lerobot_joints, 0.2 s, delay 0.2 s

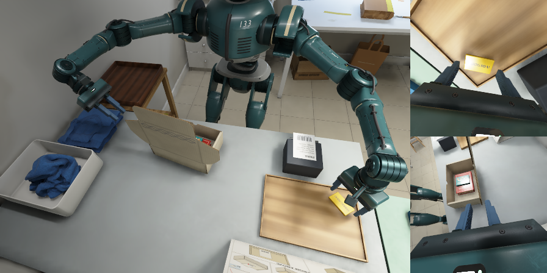R joints 98 42 -93 52 138 -86 -80, 591 -246 219, 1 72 -70, 100 -1 1, 30. L joints 73 55 -66 47 77 -90 -51, 527 546 45, 0 -1 -100, -65 -76 0, 83. Torso joints 352. Base. Camera 914 293 734, -52 -32 -79, -42 91 -9
{"right_j1.pos": 97.6, "right_j2.pos": 42.5, "right_j3.pos": -93.5, "right_j4.pos": 51.7, "right_j5.pos": 138.4, "right_j6.pos": -86.1, "right_j7.pos": -80.2, "right_grip.pos": 27, "left_j1.pos": 72.5, "left_j2.pos": 55.4, "left_j3.pos": -66.0, "left_j4.pos": 47.0, "left_j5.pos": 76.8, "left_j6.pos": -89.9, "left_j7.pos": -51.1, "left_grip.pos": 76, "t1.pos": 352.0, "forward.pos": 0.0, "left.pos": 0.0, "turn_left.pos": 0.0}

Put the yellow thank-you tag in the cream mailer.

{"right_j1.pos": 97.6, "right_j2.pos": 42.4, "right_j3.pos": -93.5, "right_j4.pos": 51.7, "right_j5.pos": 138.4, "right_j6.pos": -86.2, "right_j7.pos": -80.2, "right_grip.pos": 27, "left_j1.pos": 69.7, "left_j2.pos": 54.0, "left_j3.pos": -65.7, "left_j4.pos": 44.6, "left_j5.pos": 76.8, "left_j6.pos": -86.7, "left_j7.pos": -52.1, "left_grip.pos": 76, "t1.pos": 352.2, "forward.pos": 0.0, "left.pos": 0.0, "turn_left.pos": 0.0}
